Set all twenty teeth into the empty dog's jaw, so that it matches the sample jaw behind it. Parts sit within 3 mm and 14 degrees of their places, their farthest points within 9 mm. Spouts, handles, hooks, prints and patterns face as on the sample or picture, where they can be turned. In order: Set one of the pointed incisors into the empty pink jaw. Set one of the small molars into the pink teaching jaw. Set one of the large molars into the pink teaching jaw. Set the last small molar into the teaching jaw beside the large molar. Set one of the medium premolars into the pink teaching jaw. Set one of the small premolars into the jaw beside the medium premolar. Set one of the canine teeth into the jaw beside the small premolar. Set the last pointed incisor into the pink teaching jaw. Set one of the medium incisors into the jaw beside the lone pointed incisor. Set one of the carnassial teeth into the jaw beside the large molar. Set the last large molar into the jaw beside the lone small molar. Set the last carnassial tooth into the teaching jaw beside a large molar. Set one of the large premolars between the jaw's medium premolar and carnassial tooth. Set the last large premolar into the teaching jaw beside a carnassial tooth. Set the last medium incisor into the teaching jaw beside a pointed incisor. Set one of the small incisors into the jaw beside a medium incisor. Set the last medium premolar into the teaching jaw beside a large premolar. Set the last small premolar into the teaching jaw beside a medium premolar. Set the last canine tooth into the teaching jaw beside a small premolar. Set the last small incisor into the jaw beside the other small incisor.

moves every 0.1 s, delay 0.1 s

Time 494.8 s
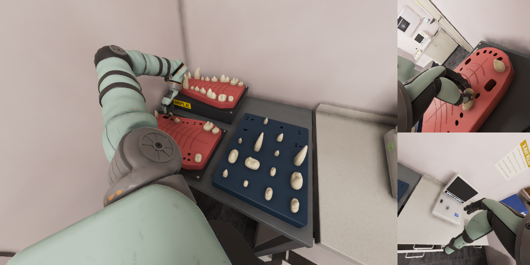C545 R611493246500600500585500553081t513490603i518589604m503590605e585487169 L459602386500600500547500588008t512471605i520451605m505450605e442530347 E558544

L500510498
L500511499
L499510499
L499510499
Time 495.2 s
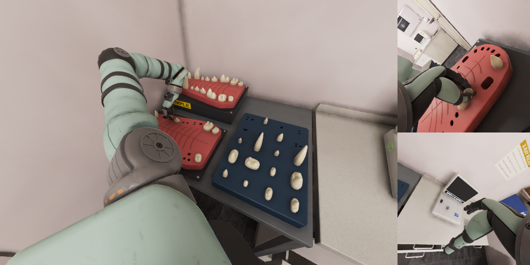C545 R611493246500600500585500553081t513490603i518589604m503590605e585487169 L459607387500600500547500588007t512471605i520451606m506450605e443532348 E558544

L500508499
L500506499
hold
L500503499
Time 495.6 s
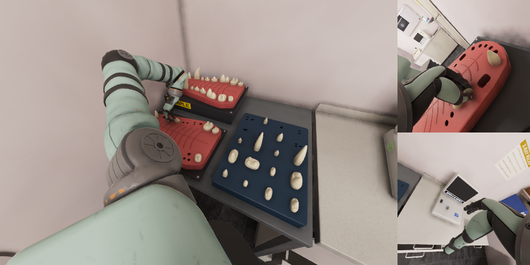C545 R611493246500600500585500553081t513490603i518589604m503590605e584487170 L459610387500600500547500588007t512471605i520452605m506450605e444533349 E558544

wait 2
L499502499t501491497i499504498m499504498
L499501499t500501500i500501500m500501500
L500500499i500499500m500499500
L500499499t500502500i500498500m500498500
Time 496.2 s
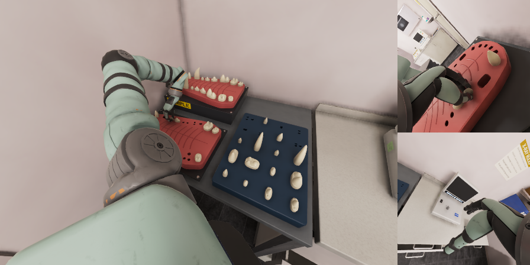C545 R611493247500600500585500553081t513490603i518589604m503590605e585487170 L459610387500600501547500588008t512471605i521451605m506450605e443533349 E558544

Lt500502500i500497500m500497500
L499497499t500503500i500497500m500497500
L499492499t500509500i500490500m500491500
L501487498t501511500i499489500m500490500
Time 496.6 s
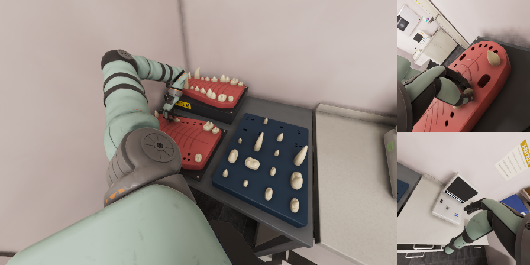C545 R611493246500600500585500553081t513490603i518589604m503590605e585486170 L459610386500600500547500588013t512474605i521449605m506448605e443533349 E558544

L508483494500498500500t501508500
L517482489500494500500
L526484484500490500500i500499500
L534487481500487500500
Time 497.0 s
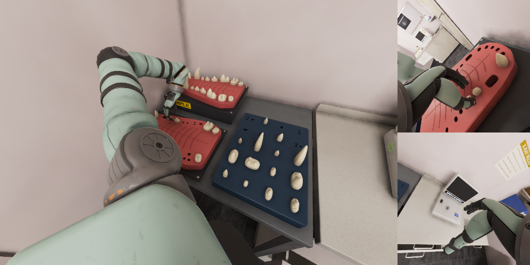C545 R611493246500600500585500553081t513490603i518589604m503590605e585487169 L463604384500600501544500590032t513483605i520438605m506438605e442531347 E558544

L542490478500485500500
L546492475499484499500
L547492474499483499500
L547493474500483499500
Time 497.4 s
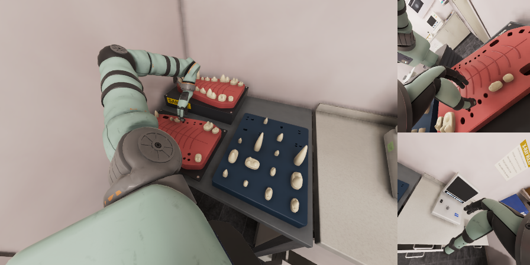C545 R611493246500600500585500553081t513490603i518589604m503590605e585487169 L480600376499600500523500597033t513484605i520438605m506438605e444531348 E558544

L547494473500483499500e510501505
L547494473499482499500e512499505
L548494473499482499500e513502506
L548495474500483499500
